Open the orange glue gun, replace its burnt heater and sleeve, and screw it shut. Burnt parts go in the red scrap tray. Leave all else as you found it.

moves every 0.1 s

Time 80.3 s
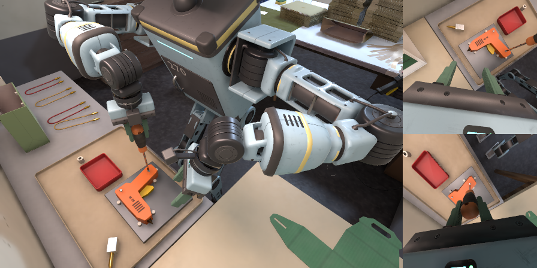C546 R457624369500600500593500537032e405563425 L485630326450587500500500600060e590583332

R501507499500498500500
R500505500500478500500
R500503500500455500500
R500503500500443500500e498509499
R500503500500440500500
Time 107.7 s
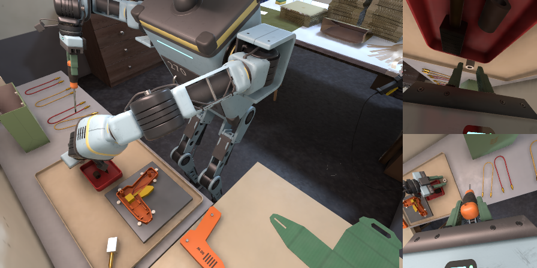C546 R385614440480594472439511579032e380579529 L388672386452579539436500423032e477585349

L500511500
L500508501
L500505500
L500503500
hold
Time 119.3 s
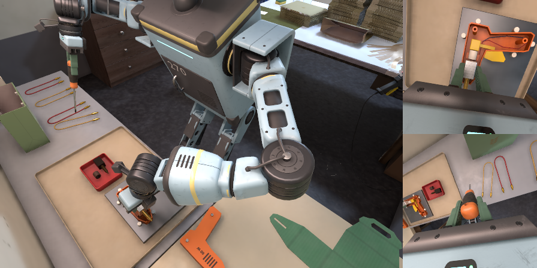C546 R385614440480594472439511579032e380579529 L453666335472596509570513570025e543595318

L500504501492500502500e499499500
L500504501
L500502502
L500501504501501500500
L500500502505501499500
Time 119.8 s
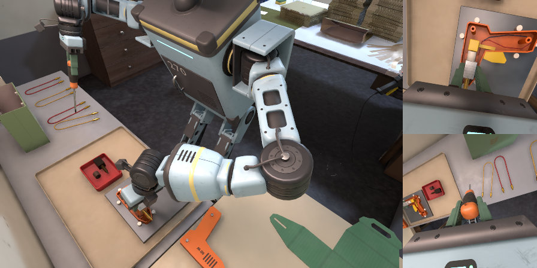C546 R385614440480594472439511579032e380579529 L454667336471596506570517569025e543595318

L500501500509500498500
L499502498511500497500
L500503498511500497500
L500502499508500498500
L500501499505500499500
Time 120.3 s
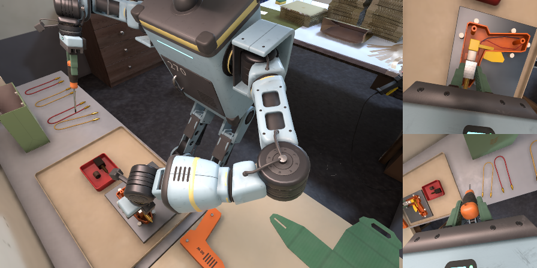C546 R385614440480594472439511579032e380579529 L453668336475594523571501571025e542597318

hold
L500501500
hold
hold
L500501500
L500502500500499500500
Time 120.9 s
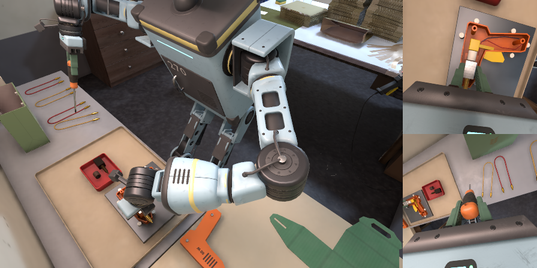C546 R385614440480594472439511579032e380579529 L453668336475594524570501571025e542597319

L500502500
L500501500500500500511
hold
hold
hold
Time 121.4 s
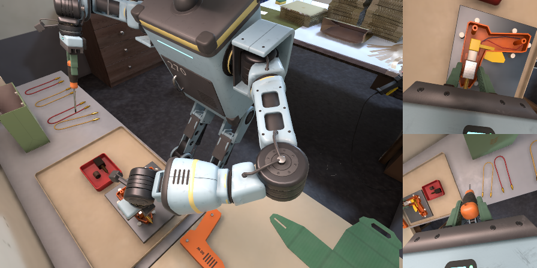C546 R385614440480594472439511579032e380579529 L453669336475594524570500571036e542597319

L501498500500500500526
L505489497
L510481493501500500500
L524485484502500502500
L538495475503500503500
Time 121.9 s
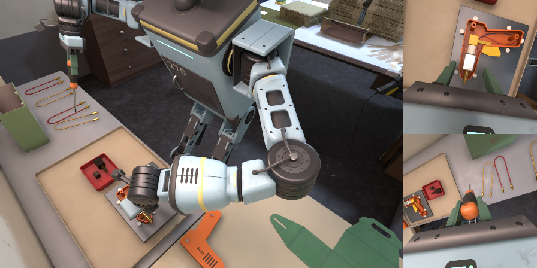C546 R385614440480594472439511579032e380579529 L458663332474593525570500571062e548595318

L546502471503500503500
L546503471503500503500e543495508
L547504470503500503500
L546503470503500502500
L546504470504500502500
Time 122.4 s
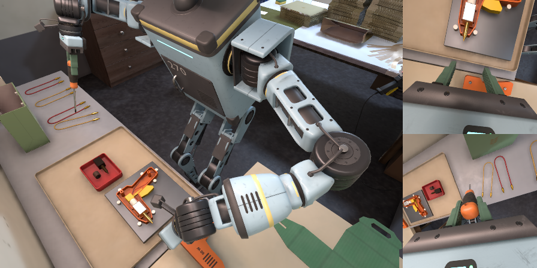C546 R385614440480594472439511579032e380579529 L483665316469590530570501572062e571593323

L547504470504500503500
L547503470503500503500
L543502472503500503500
L527502483
L509501494
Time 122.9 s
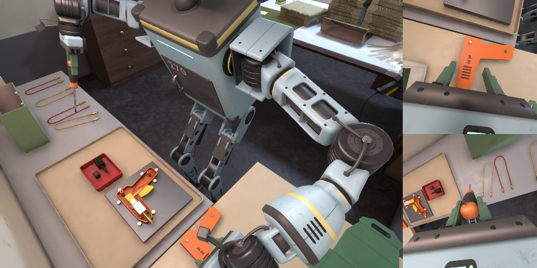C546 R385614440480594472439511579032e380579529 L506666301463586535570500572062e583592328

hold
hold
hold
hold
L499507498
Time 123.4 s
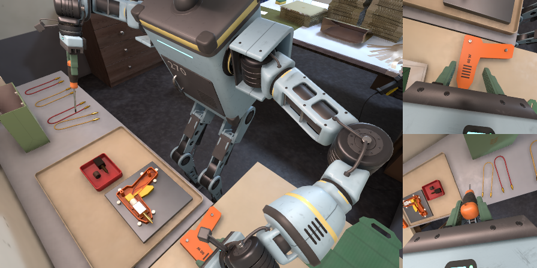C546 R385614440480594472439511579032e380579529 L506666301464587535570500572062e582593328

L499514497
L499518498
L500519499500501500500
L500515500
L500510500500500500500
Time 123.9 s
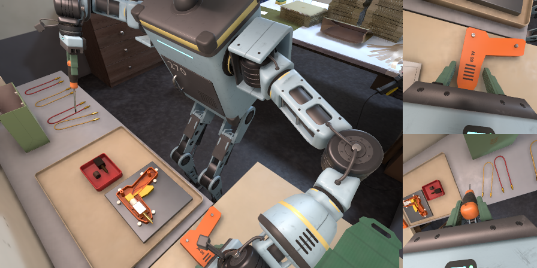C546 R385614440480594472439511579032e380579529 L505675300464586535570500571062e579596327

L500506500
L500504500
hold
hold
L500500500500500500460
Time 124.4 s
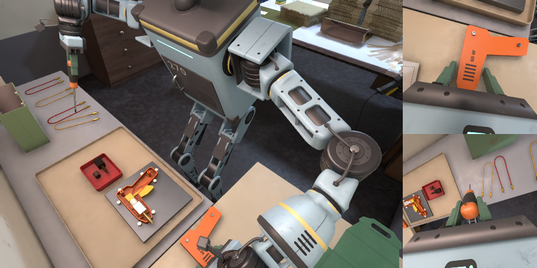C546 R385614440480594472439511579032e380579529 L505677301464586535570500571062e579596327

L500500500500500500460
L500500500500500500460
L500500500500500500490
L500500500500500500490
L500500500500500500490
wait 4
L500487500
L499474500
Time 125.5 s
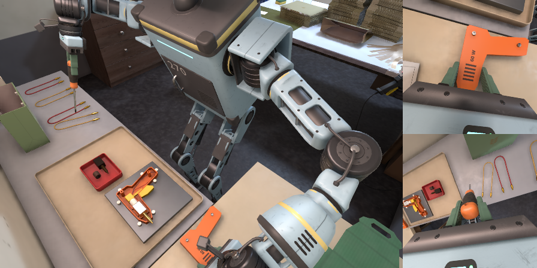C546 R385614440480594472439511579032e380579529 L505675301464586535570500571048e579596327

L494471503e504488500
L488477509
L477484516
L468490522500500500500
L461494526
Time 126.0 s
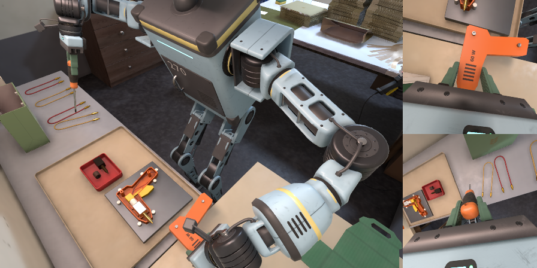C546 R385614440480594472439511579032e380579529 L496664307464587535570500571048e579592326

L458496528
L457497529
L457497529e474503491
L457498529e471501491
L457498529500500501500e468502492
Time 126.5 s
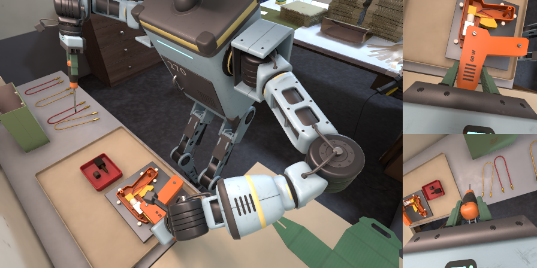C546 R385614440480594472439511579032e380579529 L473662323464587535570500571048e565594321

L457497529e467503493
L459497528e466503494
L465501524
L473504518
L486506510
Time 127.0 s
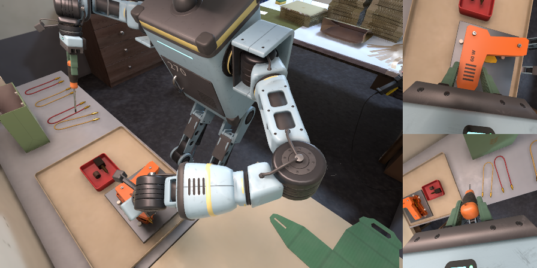C546 R385614440480594472439511579032e380579529 L453662336464586535570500571048e548597318

L496506503
hold
hold
hold
L500504500
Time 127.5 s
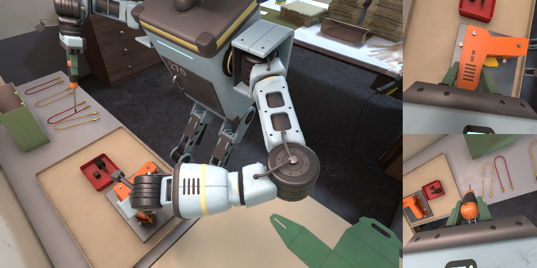C546 R385614440480594472439511579032e380579529 L451664337464586535570500571048e547597319

L500507499501499500500
L500507499
L500504500
L500503501
hold
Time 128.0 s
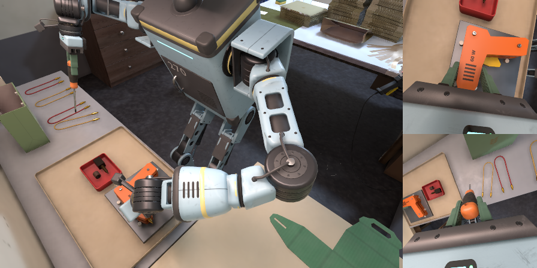C546 R385614440480594472439511579032e380579529 L451667337464586536570500572048e546599319

L501502500
L501502500
hold
hold
hold
L499500500
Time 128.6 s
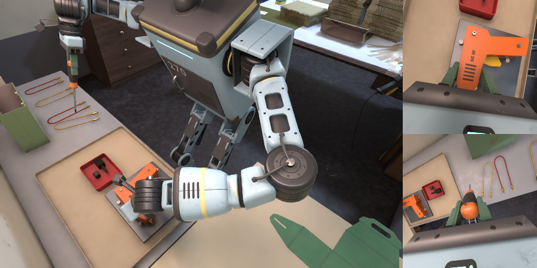C546 R385614440480594472439511579032e380579529 L452667337464586536570500572048e546599319

L499500501500500499500
L500500500
L500500500
L501501499
L502500499
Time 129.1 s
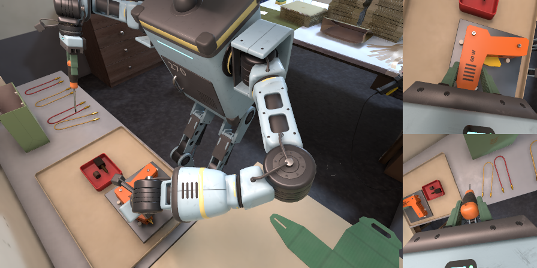C546 R385614440480594472439511579032e380579529 L451668337465586536570499572048e546599319

L502500500
L500500502
hold
L499501500
hold
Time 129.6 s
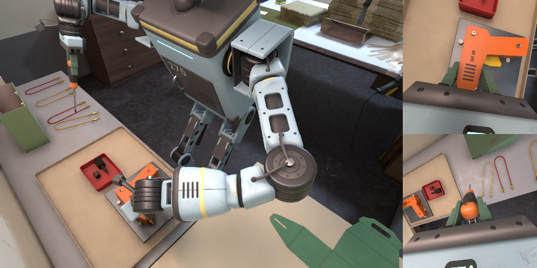C546 R385614440480594472439511579032e380579529 L452668337464587535570499572048e546599319

L500500500
hold
hold
L500501500
L500502500
L500503500
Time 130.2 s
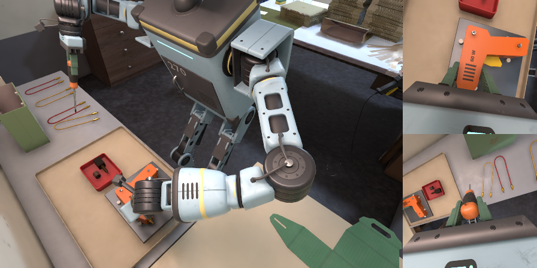C546 R385614440480594472439511579032e380579529 L452669337464586536570499572048e546600319

L500503500
hold
R503500497501499500500 L500502500500500500520
R516500483503492500500e489492476
R530500468505485501500e482487452 L500499500
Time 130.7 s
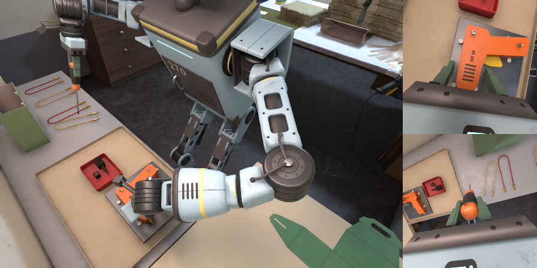C546 R390614435482595473433508574032e378578525 L451669337464586535570500572068e546600319

R538500461507482502500e480485438 L502486499500499500500
R540502461507481501500e485487434 L506473498500496499500
R538501462507481501500e491488434 L517465494499489499500
R538500462507481501500e496489434 L528463492499481499500
R539500462506481501500e503490434 L535462489499476499500
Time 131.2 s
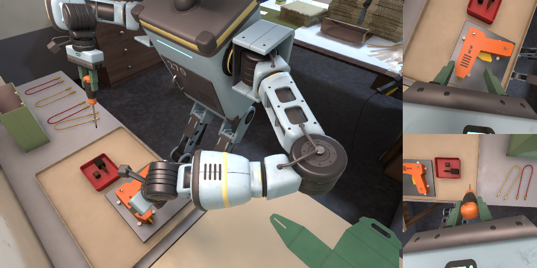C546 R411614414488598481411498546032e371571489 L460653334459587526553499585068e557592319

R539501462506482500500e508492437 L537463488499475499500
R538501462506482500500e513494438 L538463489499475500500
R537500462505481500500e518495441 L538462488500474501500
R538500462505481499500e520498446 L539462488500474502500
R538501462505481498500e524500448 L536466489500476502500
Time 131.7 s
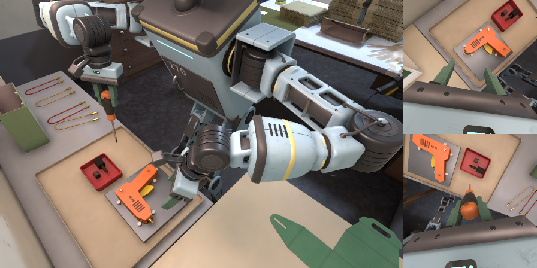C546 R432615393494599490401495512032e379567456 L482633328450587503508501600068e584584328

R538501461504481498500e528501450 L522479493501485501500
R537500461504481499500e531501453 L507493498
R537500461504481499500e534501456 L500500500500499500500
R536501463504481498500e536501460
R532503468503484498500 L500500500
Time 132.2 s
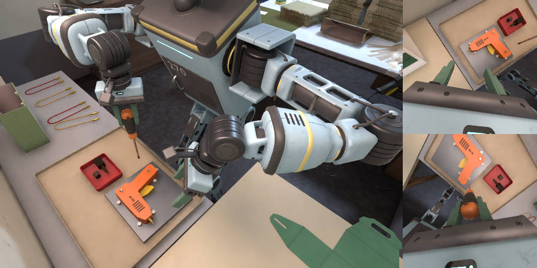C546 R452615373499600498403499476032e397568431 L485629327450586499498500600068e590584332

R525507475502487499500
R513514486501492500500
R504517494
R500512499500500500500
hold
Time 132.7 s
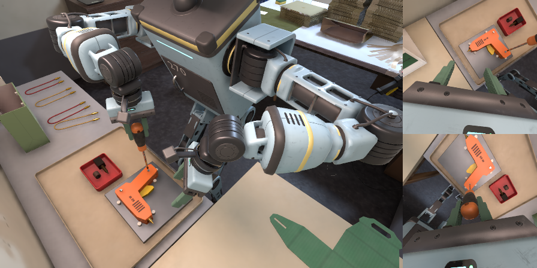C546 R457622367500600500406500467032e404572424 L485629327450586499499500600068e590584332

R500500500
hold
R499500500500499500500
R499502501500491500500
R499504502500484500500
R500506502500484500500
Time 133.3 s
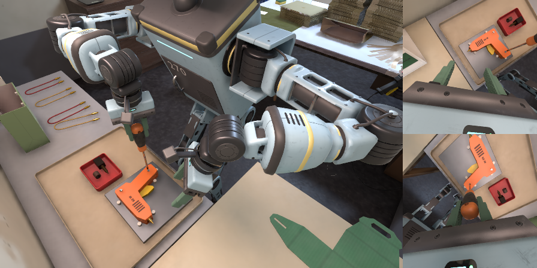C546 R457622368500600500410500456032e404573424 L485629327450586499499500600068e590584332

R500506502500488500500
R500506501500493500500
R500506500500502500500
R500504500500524500500
R500502499500546500500
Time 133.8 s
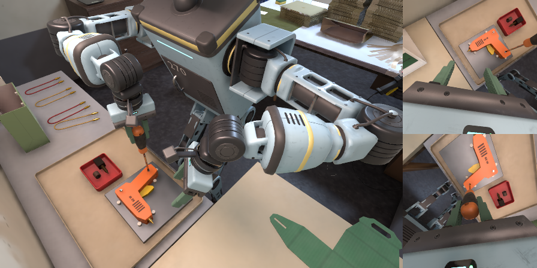C546 R457625368500600500409500458032e403574424 L485629327450586499499500600068e590584332

R499502499500557500500
R499502499500560500500e500494501
R499502499500560500500
R499501499500560500500
R499501500500559500500
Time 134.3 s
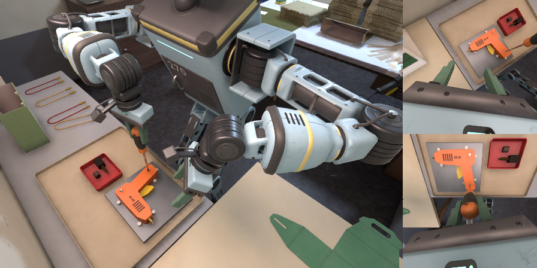C546 R457625368500600501420500561032e404572424 L485629327450586499499500600068e590584332

R499501500500560500500
R499501500500560500500e500491502
R499501500500559500500
R499501500500559500500
R500501500500559501500
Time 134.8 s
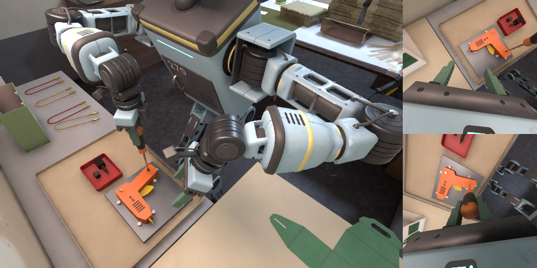C546 R456625368501600500519499598032e404568425 L485629327450586499499500600068e590583332

R500501500500559501500
R500501500500559501500
R499501500500559500500e502490501
R499501500500559500500
R500501500500559500500
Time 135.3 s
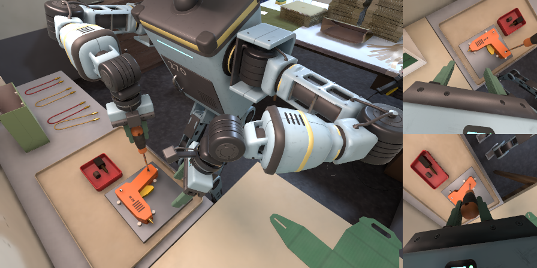C546 R456625369501600500596499528032e404564426 L485629327450586499499500600068e590584332

R500501500500559501500
R501501500500559501500e505485502
R500501499500559500500
R500501499500559500500
R500500499500559500500
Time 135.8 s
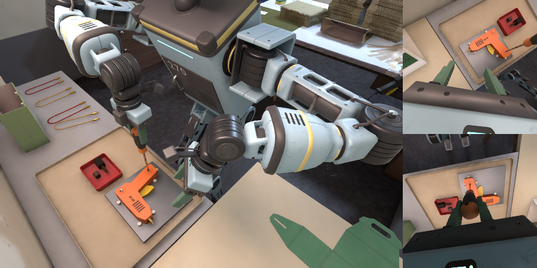C546 R457626369501600500568500427032e406557426 L485629327450586499499500600068e590584332

R501500499500559500500
R501500499500558500500
R500500498500558500500
R500499498500555500500
R500496498500535500500
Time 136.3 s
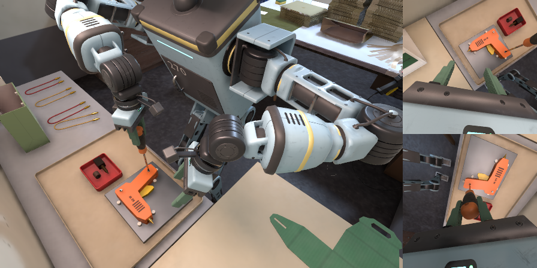C546 R457626369500600501468501405032e410551427 L485629327450586499499500600068e590584332

R500492499499509500500
R500493500499477500500
R500496501499452501500e495508499
R500498501500442501500e495509499
R499498501500441500500
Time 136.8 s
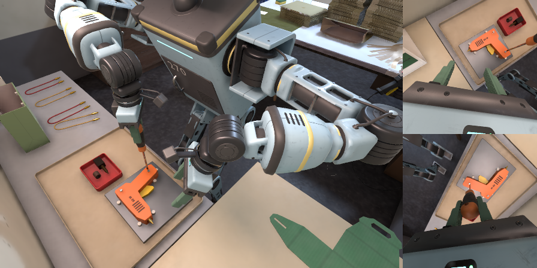C546 R457623368500600500515500401032e409552427 L485629327450586499499500600068e590584332

R499499501500441500500
R500499501499440500500
R500499500499440500500
R499499500499440501500
R499500500500441501500
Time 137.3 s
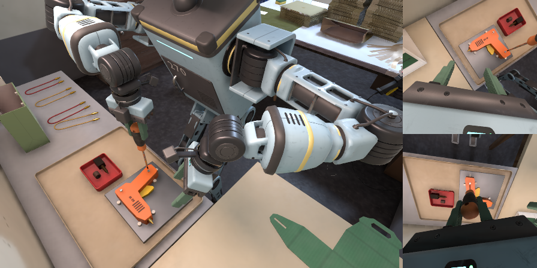C546 R457622369500600500595500470032e405560426 L485629327450586499499500600068e590584332

R500500500500441500500e498509498
R500500499500441500500
R500500500499440500500
R500501500499439500500
R500500500500440500500
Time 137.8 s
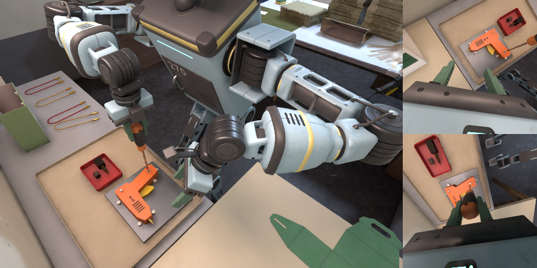C546 R456622368500600500569500572032e404565425 L485629327450586499499500600068e590584332

R500500499500440501500
R501500499499440500500e500504499
R501500500499440500500
R500500500500441500500
R500501500500441500500
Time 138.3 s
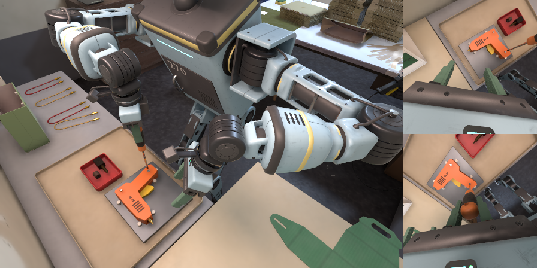C546 R457622368500600500465500594032e404569425 L485629327450586499499500600068e590583332

R501500499500440500500
R501500500499439501500
R501499500499444501500
R500499500500465500500
R500500500
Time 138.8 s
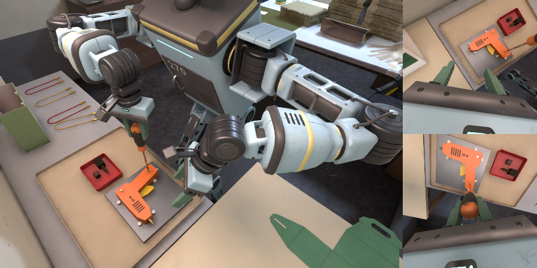C546 R457622368500600500403500524032e404573424 L485629327450586499499500600068e590583332

R500500500500498500500
hold
hold
R500504500
R500507500
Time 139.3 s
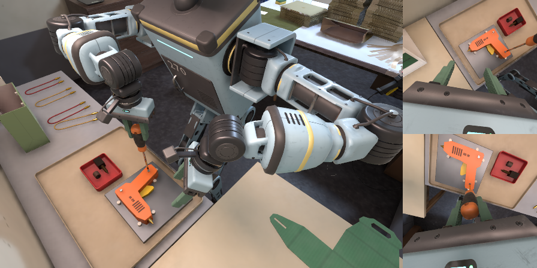C546 R457624368500600500403500523032e404573424 L485629327450586499499500600068e590583332

R500508500
R500507500500504500500
R500505500500525500500
R499502500500547500500e499496501
R499502500500558500500
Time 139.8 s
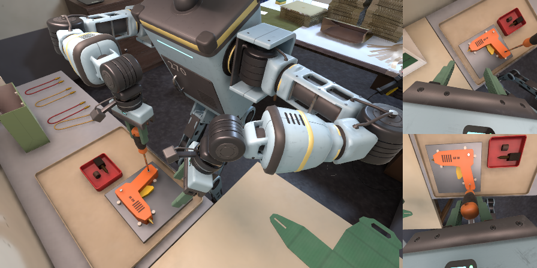C546 R457625368500600500423500564032e403574424 L485629327450586499499500600068e590584332

R498502500500560500500
R498502500500560500500
R498502500500561500500e500491502
R499502501500559501500
R499502501501558501500
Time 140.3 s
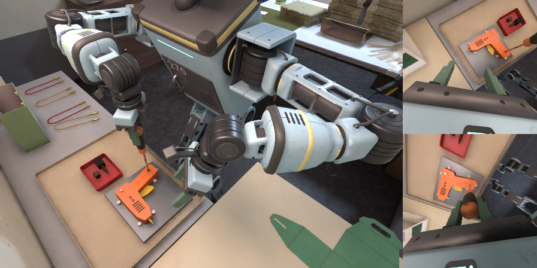C546 R457626368501600500523500597032e403570425 L485629327450586499499500600068e590583332

R499502501501558500500
R499502501501557500500
R500502501501558501500
R500502501501559501500
R501501501501560501500e504488500
